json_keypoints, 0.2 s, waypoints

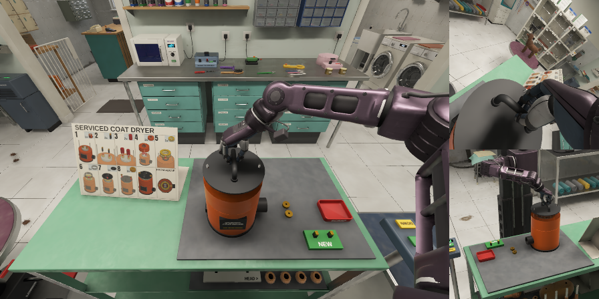R 488 -63 301, 0 0 -100, 8 100 0, 9, tips 13 29 104, 21 49 106, 5 50 105, -8 34 52, -17 33 47. Base. Camera 135 -9 652, 75 -6 -66, -8 -100 0
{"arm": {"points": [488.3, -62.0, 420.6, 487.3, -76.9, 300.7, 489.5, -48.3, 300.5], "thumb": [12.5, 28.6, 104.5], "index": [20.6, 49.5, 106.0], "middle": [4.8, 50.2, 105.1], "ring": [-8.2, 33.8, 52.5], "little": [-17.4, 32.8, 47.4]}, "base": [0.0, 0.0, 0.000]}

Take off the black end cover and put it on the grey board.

{"arm": {"points": [489.0, -63.0, 460.6, 487.7, -72.5, 340.6, 489.1, -52.6, 340.6], "thumb": [14.4, 46.4, 97.9], "index": [18.3, 38.6, 102.0], "middle": [4.4, 42.9, 101.8], "ring": [-8.2, 33.7, 49.2], "little": [-17.7, 33.8, 44.4]}, "base": [-0.1, 0.0, 0.000]}
